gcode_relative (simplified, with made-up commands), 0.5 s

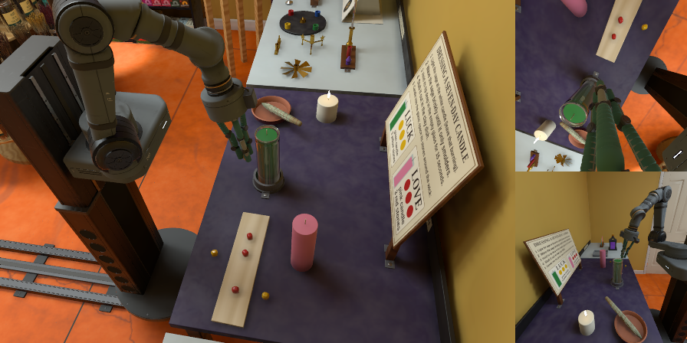R 429 -7 205, 23 -7 -97, -46 -89 -4, 16. Base. Camera 615 -659 914, -15 64 -76, 98 18 -5

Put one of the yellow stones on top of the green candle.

G91 G1 X17.6 Y65.8 Z39.3 A4.1 B10.8 C-1.1 S10.7
